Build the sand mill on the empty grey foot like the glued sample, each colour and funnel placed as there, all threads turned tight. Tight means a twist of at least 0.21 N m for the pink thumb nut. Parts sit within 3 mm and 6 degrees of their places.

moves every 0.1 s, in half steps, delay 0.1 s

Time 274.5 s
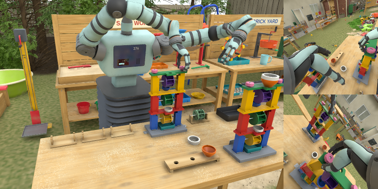C522 R551567507500600500544500410042t513512604i518566606m503567605e474499502 L595554500451587510520500598081t513510603i518411604m503410605e610534588

R502500487e504528478
R511500488500496500500
R526496495500488500500
R533496492500484500500
R530498480498482499500t502506501
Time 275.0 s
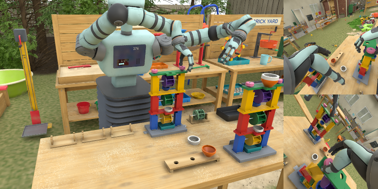C522 R556567504500600500549500413047t511507604i518566606m503567605e476507496 L594554500451587510520500598081t513510603i518411604m503410605e610534588

R517498470500480497500
R498498466501480498500t499509500
R481498471500480500500t497508500
R466498485498480499500t493505499
R462498504498480499500t492499500
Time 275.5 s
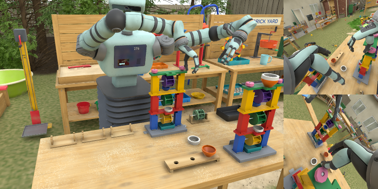C522 R558567497500600500564500423035t518519605i518566606m503567605e473512489 L595555500451587510520500598081t513510603i518411604m503410605e610534588

R465498521500480500500t493494500
R478498536500480500500t496492500
R495498544500480500500t499491500
R513498539500480500500t501493500
R527498530502480501500t504494501
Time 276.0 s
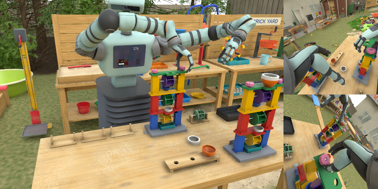C522 R553567504501600499577499436041t506513604i518566606m503567605e468512485 L594554500451587510520500598081t513510603i518411604m503410605e610534588

R535498513502482501500t507498501
R535498496501482498500t508503501
R529498481500482497500t506508500
R514498471498480499500t503511500
R495498466500480500500t499511500
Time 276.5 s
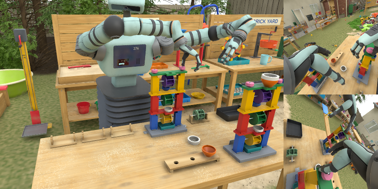C522 R561567505500600500587500451049t518505604i518566606m503567605e472519485 L595554500451587510520500598081t513510603i518411604m503410605e610534588

R478498469501480498500t494509500
R466500482501480498500
R457500501498480499500t490496500
R462500522498480499500t491490501
R476498539500480500500t495487501
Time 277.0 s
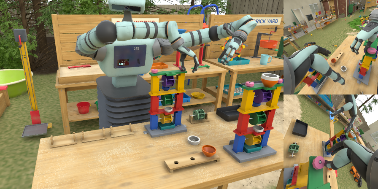C522 R556567500501600500595499468032t512522603i518566606m503567605e465523478 L595555499451587510520500598081t513510603i518411604m503410605e610534588

R494496545500480500500t498488501
R514496542500482500500t503491500
R526498529500482500500t506496500
R533498512500482500500t508501501
R534498495500482500500t507506501
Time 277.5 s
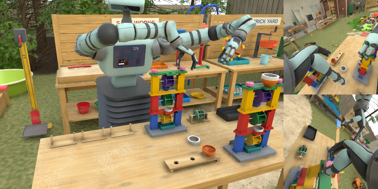C522 R558567510500600500599500487052t512502604i518566606m503567605e469526479 L594554500451587510520500598081t513510603i518411604m503410605e610534588

R525498479501480498500t503509500
R511498468501480498500t498512500
R494500464500482500500t494511500
R476500468500480500500t489506500
R460502480498480499500t487498500
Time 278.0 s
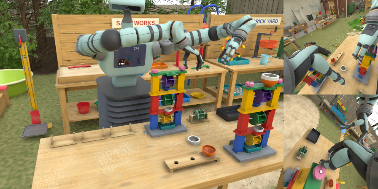C522 R562566505500600500600500503033t522521603i518566606m503567605e470531478 L595554500451587510520500598081t513510603i518411604m503410605e610534588

R454502501500480497500t488490501
R459498525501480498500t493486502
R476496539500480500500t497487501
R496496546500480500500t502490501
R513498539500480500500t505494500
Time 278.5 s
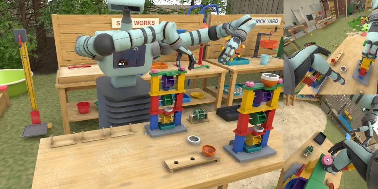C522 R553567508501600500598499522044t504510604i518566606m503567605e464535474 L594554500451587510520500598081t513510603i518411604m503410605e610534588

R527498527500482500500t507499501
R533498512500482500500t507505501
R533498492500482500500t503510501
R523498475500482500500t499513500
R509500464500480500500t494513500
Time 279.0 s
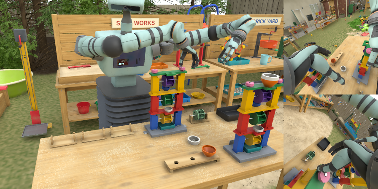C522 R561567513500600500592500539049t523505605i518566606m503567605e472537479 L594554500451587510520500598081t513510603i518411604m503410605e610534588

R490500460500480500500t491508500
R470500466498480499500t490500500
R459500482500480497500t489494500
R454500506501480498500t493489501
R461498526500480500500t497489501
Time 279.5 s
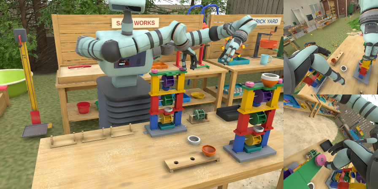C522 R556567506501600501584499555034t508520603i518566606m503567605e469542476 L595555499451587510520500598081t513510603i518411604m503410605e610534588

R476496539499482502500t502490501
R495496544500482500500t505494500
R513496539500482500500t508500500
R526498529502482501500t510506501
R534498515502480501500t507512501
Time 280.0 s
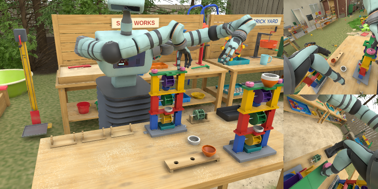C522 R554567514500600500572500569056t511498604i518566606m503567605e471543477 L594554499451587510520500598081t513510603i518411604m503410605e610534588

R534498500500480500500t502517500
R529498487500482500500t496523500
R525498483500486500500t490527500
R519500491t482529499
R515500496500496500500t480530499
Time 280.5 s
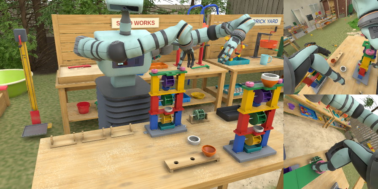C522 R558567512500600501562499579057t535497602i518566606m503567605e478544483 L593554500451587510520500598081t513510603i518411604m503410605e610534588

Rt478532498
Rt476533497
R517498500499496502500t474533496
R510498490499490502500t473535495
R499498482499482502500t471535494
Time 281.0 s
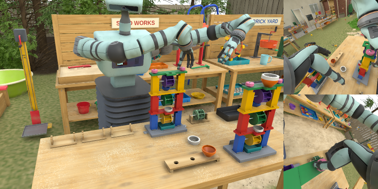C522 R557567511501600501561499580050t535504602i518566606m503567605e477544483 L593554500452587510520500598081t513510603i518411604m503410605e610534588

R486498485499478502500t471534494
R479498492500478500500t472529493
R489498495t475523493
R504498498t478516494
Rt476511494
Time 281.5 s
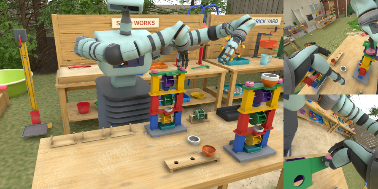C522 R551567509501600501549499587028t523526602i518566606m503567605e474546479 L594554500451587510520500598081t513510603i518411604m503410605e610534588

R512496501499498502500t475509495
Rt474506495
Rt475505496
R515494496t475503496
R515488496t475503496
